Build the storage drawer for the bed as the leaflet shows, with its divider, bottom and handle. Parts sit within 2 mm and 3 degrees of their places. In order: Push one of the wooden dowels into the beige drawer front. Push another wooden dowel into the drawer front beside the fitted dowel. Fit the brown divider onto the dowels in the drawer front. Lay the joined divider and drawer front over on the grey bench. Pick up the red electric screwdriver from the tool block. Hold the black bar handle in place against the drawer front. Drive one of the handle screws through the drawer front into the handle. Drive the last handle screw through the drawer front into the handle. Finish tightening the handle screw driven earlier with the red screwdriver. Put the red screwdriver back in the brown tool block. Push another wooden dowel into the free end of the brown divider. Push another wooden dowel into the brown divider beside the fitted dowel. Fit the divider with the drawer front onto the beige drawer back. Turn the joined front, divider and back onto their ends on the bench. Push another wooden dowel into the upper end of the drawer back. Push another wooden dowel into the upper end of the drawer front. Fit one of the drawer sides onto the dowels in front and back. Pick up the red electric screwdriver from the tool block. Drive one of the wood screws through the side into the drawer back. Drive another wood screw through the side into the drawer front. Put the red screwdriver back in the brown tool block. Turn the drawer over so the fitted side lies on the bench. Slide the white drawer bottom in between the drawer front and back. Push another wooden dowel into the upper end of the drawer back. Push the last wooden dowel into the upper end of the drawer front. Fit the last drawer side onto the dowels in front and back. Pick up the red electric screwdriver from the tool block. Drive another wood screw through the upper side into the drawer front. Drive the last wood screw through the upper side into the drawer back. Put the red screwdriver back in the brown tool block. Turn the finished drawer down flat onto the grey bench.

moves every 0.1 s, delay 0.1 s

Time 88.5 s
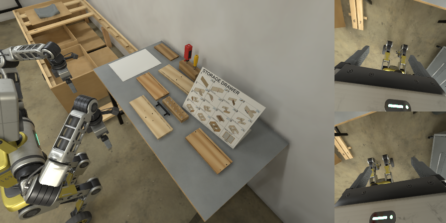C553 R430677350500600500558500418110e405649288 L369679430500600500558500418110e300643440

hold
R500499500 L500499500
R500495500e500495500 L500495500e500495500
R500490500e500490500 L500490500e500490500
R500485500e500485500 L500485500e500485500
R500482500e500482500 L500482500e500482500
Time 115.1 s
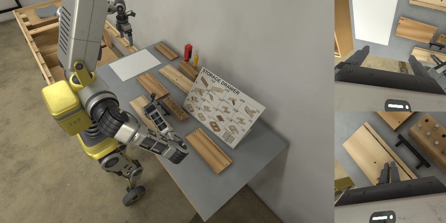C553 R475740432495582557599499511006e510687337 L434672522500600500560500420110e364624504

hold
R501512499
hold
hold
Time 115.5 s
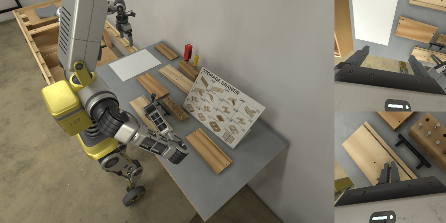C553 R475741432495582557599499511006e509687337 L434673522500600500560500420110e364624504

hold
R501507499
R501504499
R501501499
R501498499499500500514
hold
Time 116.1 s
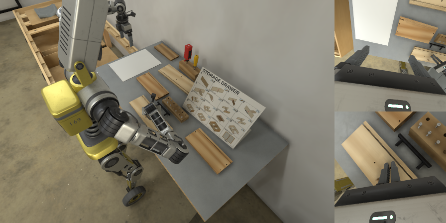C553 R475741432495583556599499511007e510687337 L434673522500600500560500420110e364624504

R500498500
hold
R500499500
R500495500
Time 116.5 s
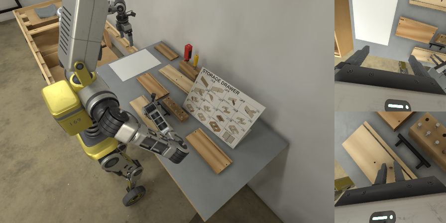C553 R475740432495583556599499511020e510687337 L434673522500600500560500420110e364624504

R501489499
R507480497499503500500
R515473493498506500500e506489493
R527469487497510500500
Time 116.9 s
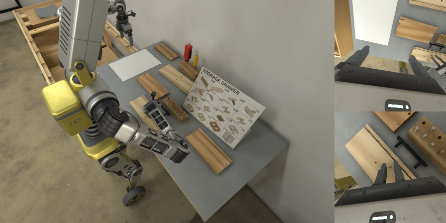C553 R477734431496583555600499508020e512683336 L434673522500600500560500420110e364624504

R539468482496514500500
R546467477496517500500
R547467474496518501500
R547467472496518501500
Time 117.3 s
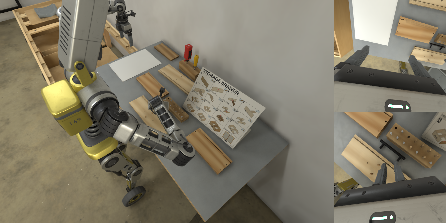C553 R493720423507586550599499487020e516672326 L434673522500600500560500420110e364624504

R546468472496518501500
R545468470497517501500
R544467468497517500500
R543467467498517500500
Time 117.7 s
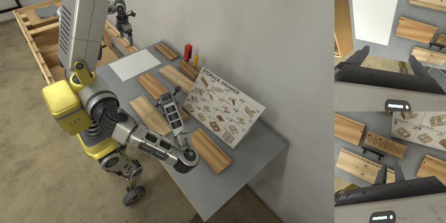C553 R513706410518589543592500462020e515660314 L434673522500600500560500420110e364624504

R542467466499517500500
R540467465499516500500
R539467464500515500500
R538467462500515500500
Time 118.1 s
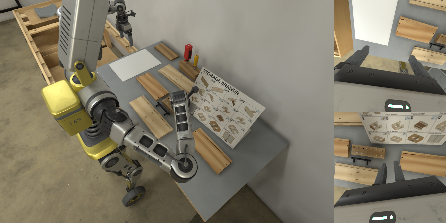C553 R530691395527589536580499441020e511650303 L434673522500600500560500420110e364624504

R536467461501515499500
R533467462501514499500
R530470464501513499500
R523477471501510498500
